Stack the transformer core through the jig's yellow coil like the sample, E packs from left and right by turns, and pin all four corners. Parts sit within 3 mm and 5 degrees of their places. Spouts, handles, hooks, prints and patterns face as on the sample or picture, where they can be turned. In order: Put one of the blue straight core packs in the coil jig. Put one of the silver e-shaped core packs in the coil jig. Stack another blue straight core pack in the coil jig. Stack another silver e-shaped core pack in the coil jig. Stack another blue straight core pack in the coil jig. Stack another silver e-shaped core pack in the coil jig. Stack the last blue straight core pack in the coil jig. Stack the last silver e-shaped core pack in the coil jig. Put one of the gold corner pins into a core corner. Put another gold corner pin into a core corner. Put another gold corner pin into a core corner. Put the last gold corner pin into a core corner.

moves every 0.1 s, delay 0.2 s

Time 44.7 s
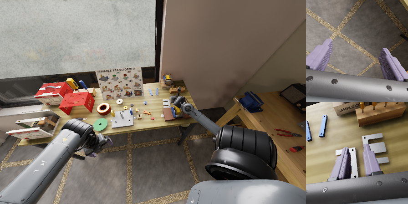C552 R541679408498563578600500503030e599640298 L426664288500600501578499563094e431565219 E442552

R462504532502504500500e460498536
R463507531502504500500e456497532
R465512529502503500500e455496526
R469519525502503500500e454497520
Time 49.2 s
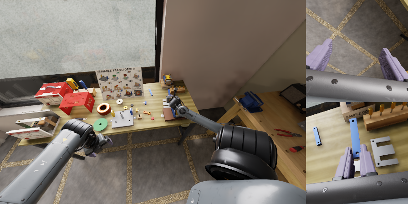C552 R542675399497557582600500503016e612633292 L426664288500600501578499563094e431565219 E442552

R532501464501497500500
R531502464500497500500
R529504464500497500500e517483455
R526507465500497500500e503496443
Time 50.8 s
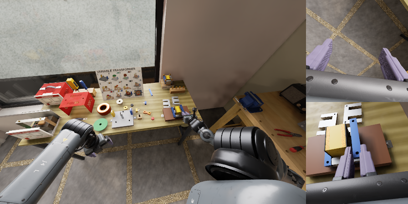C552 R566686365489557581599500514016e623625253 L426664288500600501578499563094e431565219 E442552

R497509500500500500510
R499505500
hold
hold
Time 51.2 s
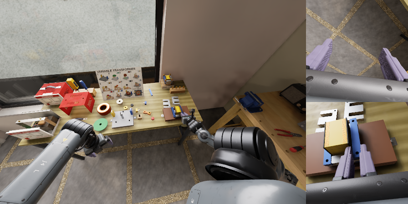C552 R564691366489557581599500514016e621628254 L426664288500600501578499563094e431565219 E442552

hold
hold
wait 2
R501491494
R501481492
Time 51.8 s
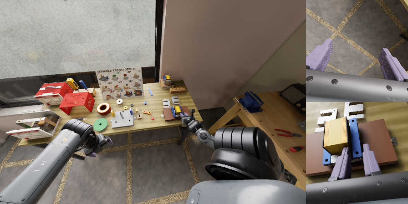C552 R564691366489557581599500514026e621628254 L426664288500600501578499563094e431565219 E442552

R498476507498501500500
R492476527497503500500
R488481543497503500500
R488491549496503500500e488517545
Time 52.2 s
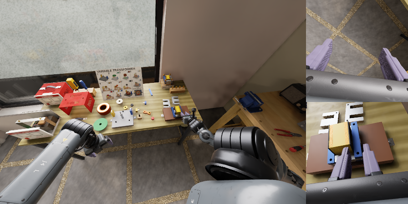C552 R563683367490559580599500512026e623626258 L427664288500600501578499563094e431565219 E442552

R489497552496503499500e482519547
R488500552496503499500e478518547
R488502551497502500500e475515545
R489506548497502500500e473512542
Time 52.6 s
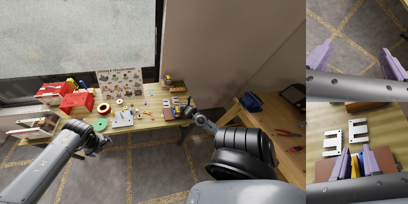C552 R558679389494563578600500508026e616634278 L426664288500600501578499563094e431565219 E442552

R490512544497503500500
R490518540497502500500
R492525532497501500500
R495530522
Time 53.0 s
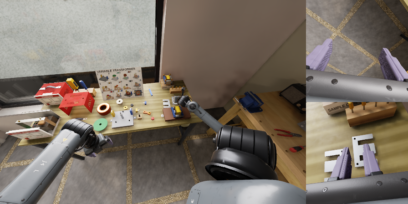C552 R553683410497566575600500504026e604638296 L426664288500600501578499563094e431565219 E442552

R498528510
R500522502500500500500
R500512499
hold
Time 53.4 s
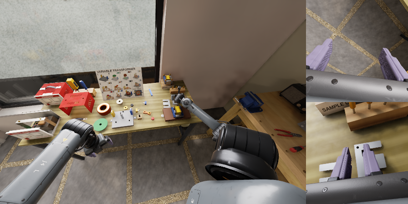C552 R551695419498568573600500503026e598638303 L426664288500600501578499563094e431565219 E442552

R500500500
hold
R500501501
R499506507e492503504
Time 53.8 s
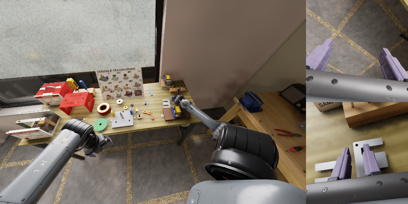C552 R551697419498568573600500503026e598638303 L426664288500600501578499563094e431565219 E442552

R499510514
R499513511
R500512505
R501508500
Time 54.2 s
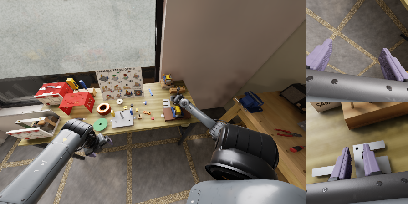C552 R551700422498568573600500503026e595639305 L426664288500600501578499563094e431565219 E442552

hold
hold
R500500500500500500474
hold
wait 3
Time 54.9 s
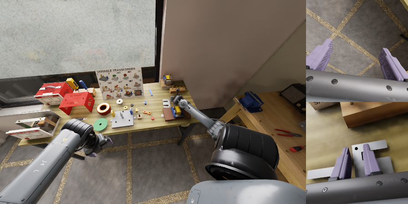C552 R551702423498568573600500503026e594639306 L426664288500600501578499563094e431565219 E442552

hold
hold
hold
R500488500
R500474499
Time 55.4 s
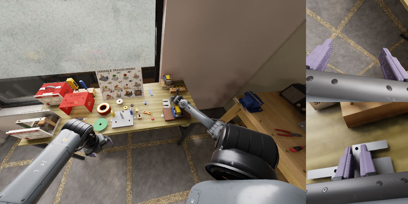C552 R551702423498568573600500503016e594639306 L426664288500600501578499563094e431565219 E442552

R497460497e510497495
R493453491e510499491
R486456480500498500500e510501488
R481464471500497499500e509503484
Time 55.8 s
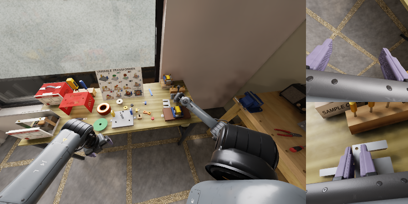C552 R550687420498568573600501503016e598638303 L426664288500600501578499563094e431565219 E442552

R477476463500497499500
R474485459500497500500
R474494458500497500500
R474500458500496500500e514494490
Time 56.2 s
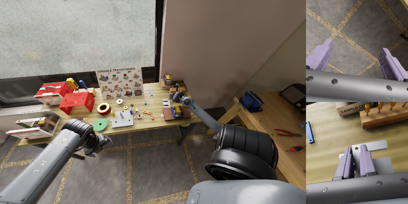C552 R540676405495568573600500507016e603639296 L426664288500600501578499563094e431565219 E442552

R476505458500496500500e515491495
R480511461500497500500e516487502
R490519469500498500500e514487505
R498525478500498500500e510490504
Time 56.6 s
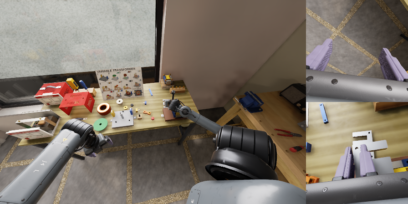C552 R530679386491568573599500512016e609634295 L426664288500600501578499563094e431565219 E442552

R502523488e504495502
R503517496e500499501
R501508500
hold
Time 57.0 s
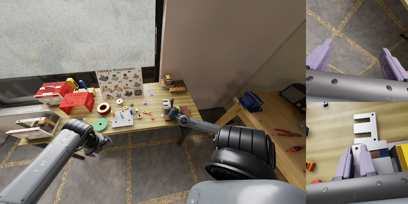C552 R530689380489568573599501514016e612632296 L426664288500600501578499563094e431565219 E442552

hold
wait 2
R504500501
R507502501
R511501501500499499500
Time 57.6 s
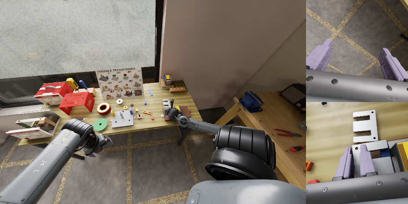C552 R531689380489568573599501514016e612632295 L426664288500600501578499563094e431565219 E442552

R513499502
R514499502
R513499502
R511499502
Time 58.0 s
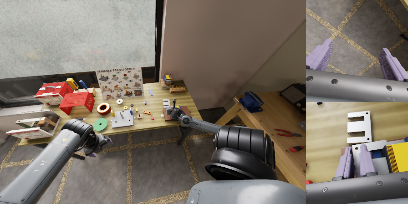C552 R536690381489568573599500515016e615630293 L426664288500600501578499563094e431565219 E442552

R510501502500500500510
R506501501500500500504
hold
hold
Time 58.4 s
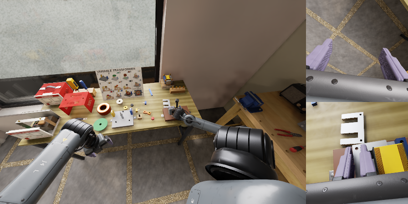C552 R540690382489568573599500515017e617629291 L426664288500600501578499563094e431565219 E442552

hold
hold
hold
hold
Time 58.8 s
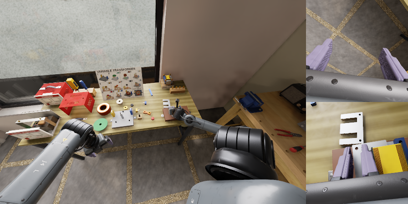C552 R540690382489568573599500515020e617628291 L427664288500600501578499563094e431565219 E442552

hold
R500493500
R499486499
R496486496
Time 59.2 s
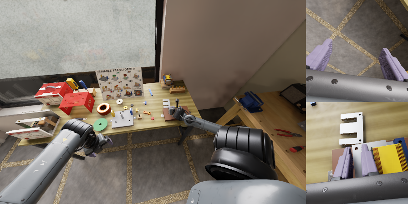C552 R540689381489568573599500515020e618628291 L426664288500600501578499563094e431565219 E442552

R492488492500501500500e499502498
R486494487e496502503
R481501483e495500511
R485509487e495500513
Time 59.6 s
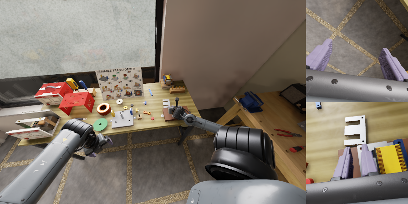C552 R536684378489568573599500514020e617628291 L426664288500600501578499563094e431565219 E442552

R493514493
R499514497
R503510500
R508505501
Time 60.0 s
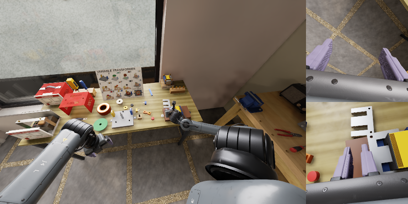C552 R532688374490568573599500514020e616628295 L426664288500600501578499563094e431565219 E442552

R511502501
R511500501
R510500501
R507500501
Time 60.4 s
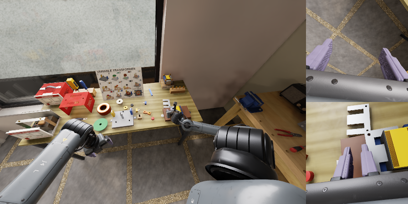C552 R536690374489568573599500514020e618627293 L426664288500600501578499563094e431565219 E442552

R504500501
hold
hold
hold
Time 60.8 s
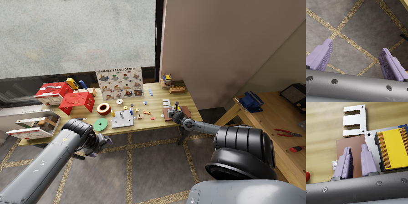C552 R538690375489568573599500514020e619627292 L426664288500600501578499563094e431565219 E442552

R493497506500500500510
R484494514501499500500
R476495527502498500500
R473499537502497501500e474515517
R471501542503496501500e470516519
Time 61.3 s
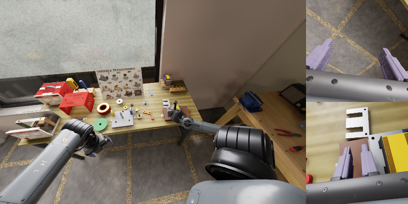C552 R533689379489567573599500515020e614629297 L427664288500600501578499563094e431565219 E442552

R471502542503496501500e469512522
R472501542503496501500e468509523
R472501542503496501500e467507523
R472502541502496500500e466505523
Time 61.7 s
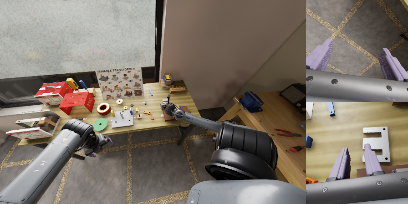C552 R520689398484564575598501521030e600635307 L426664288500600501578499563094e431565219 E442552

R472502540502496500500e464503523
R473502540503496501500e464501521
R474504538503497501500
R476508534502497501500
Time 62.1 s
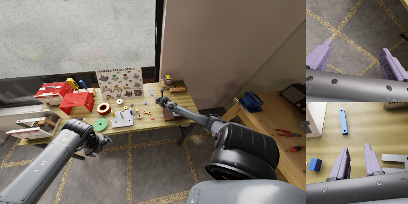C552 R508690416479561577596500526030e584637317 L426664288500600501578499563094e431565219 E442552

R479510530502497501500
R487513519502498500500
R494514507501499500500
R499510500
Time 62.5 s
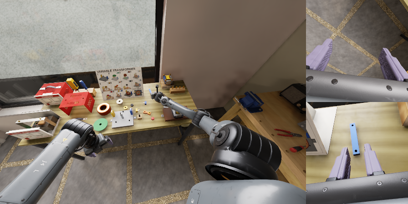C552 R499693430475558578595500530030e571635323 L426664288500600501578499563094e431565219 E442552

hold
hold
hold
R499508503
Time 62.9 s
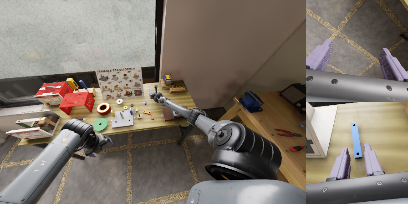C552 R497697432475557578595500531030e566635323 L426664288500600501578499563094e431565219 E442552

R498514506
R497513505
R499511502
hold
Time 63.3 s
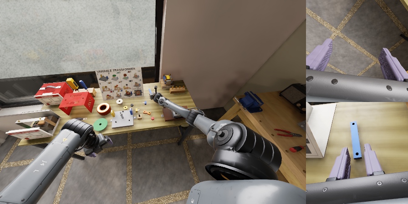C552 R497700433475557578595500531030e563635324 L426664288500600501578499563094e431565219 E442552

R500501500
hold
R500500501500500500470
R500500500
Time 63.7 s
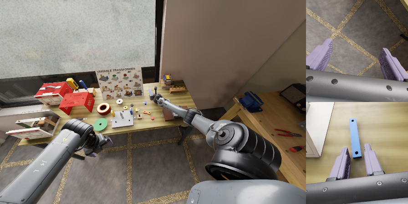C552 R497703434475557578595500531030e560635324 L426664288500600501578499563094e431565219 E442552

hold
hold
hold
hold
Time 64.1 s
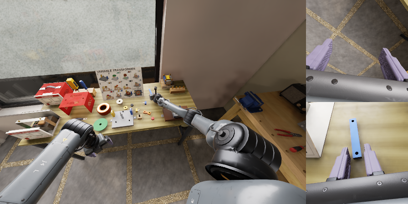C552 R496703434475557578595500531023e560635324 L426664288500600501578499563094e431565219 E442552

hold
hold
R500491500
R501482498
R508474489e530503493
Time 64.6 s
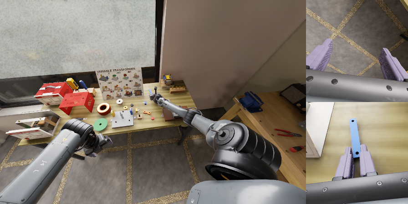C552 R496701433475557578595500531016e561635324 L426664288500600501578499563094e431565219 E442552

R515472475500501500500
R521476464500503500500
R524481458501503501500
R525486456501503501500e545499478
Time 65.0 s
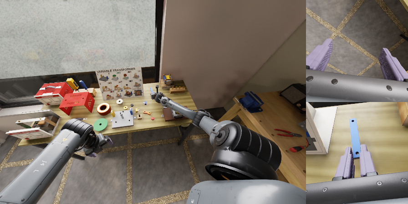C552 R502690423477558578596500529016e579636320 L427664288500600501578499563094e431565219 E442552

R525489455500503500500e541497477
R525490454500503500500e539493479
R526491455501503500500e537489481
R527492455501503500500e534487482
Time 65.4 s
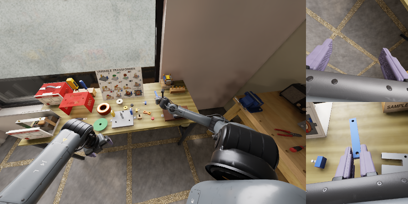C552 R514684403480558579597500524016e598634310 L426664288500600501578499563094e431565219 E442552

R527492455500504500500e531485484
R527492455500504500500e528484486
R527493457501503500500e525484487
R528495459501503500500
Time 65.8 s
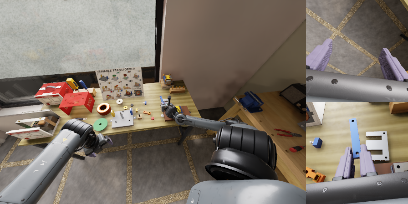C552 R526681383484557580598500520016e612627302 L426664288500600501578499563094e431565219 E442552

R528497462500503500500
R530501467500503500500
R531505474
R523509485501502500500
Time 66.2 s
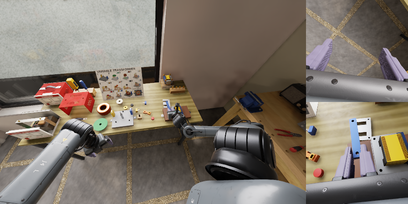C552 R538679366487557581599501516016e622621296 L426664288500600501578499563094e431565219 E442552

R513510497
R504507501
hold
hold
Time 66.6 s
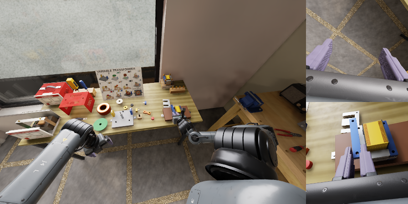C552 R545683362488557581599501514016e625619292 L426664288500600501578499563094e431565219 E442552

hold
R503505502
R506510503
R505511502500501500500
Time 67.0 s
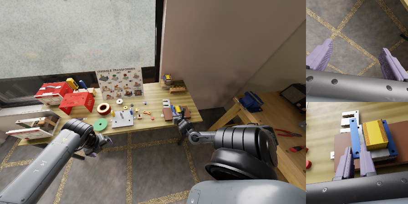C552 R545684362488557581599500514016e625619292 L426664288500600501578499563094e431565219 E442552

R503509501500501500510
R500505500
hold
R500500500
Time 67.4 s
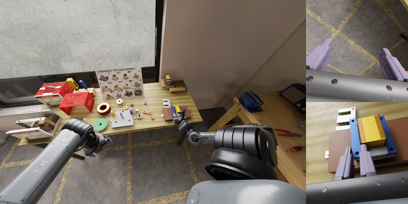C552 R547688363489557581599501513016e625619292 L426664288500600501578499563094e431565219 E442552

hold
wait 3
R501492495
R501485493499500499500
R500482505496501499500
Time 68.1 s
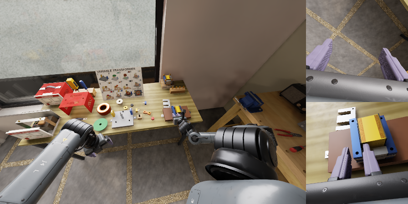C552 R547687363489557582599501513026e625619291 L426664288500600501578499563094e431565219 E442552

R496482522493502500500
R494487532492502500500e503488511
R494494534492502499500e496509495
R496499534492502499500e485532483
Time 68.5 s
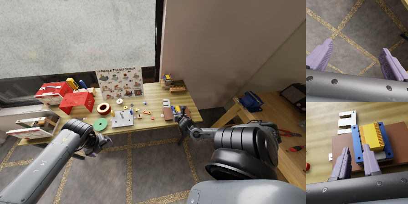C552 R546680368491563577599501511026e627613296 L426664288500600501578499563094e431565219 E442552

R496500537492502499500e472545485
R495502539491502499500e461546497
R493505540491502500500
R493509540491502500500
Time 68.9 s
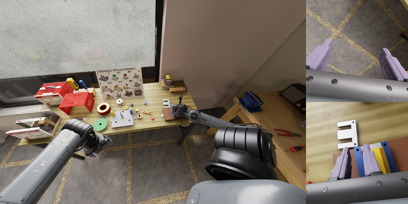C552 R544679384495571570600500507026e616630292 L426664288500600501578499563094e431565219 E442552

R493515538491501499500
R494520534492501499500
R496526525495501499500
R498530515497501500500e489498514
